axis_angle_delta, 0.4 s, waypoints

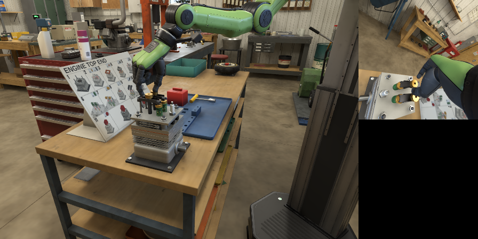R 710 -221 1046, 1 -18 -98, 99 11 -1, 18, tips 15 24 124, 15 70 126, 6 44 75, -10 40 66. Base. Camera 969 365 1240, -48 -77 -42, -85 53 -1

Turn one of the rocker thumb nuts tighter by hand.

position: 0.0 0.0 -1.0; rotation: -0.38 -0.68 0.63 0.2; gripper: 1.7; thumb: 0.0 0.0 0.0; index: 0.0 0.0 -0.1; middle: 0.0 0.0 0.0; ring: 0.0 0.0 0.0
base: 0.0 0.0 0.0
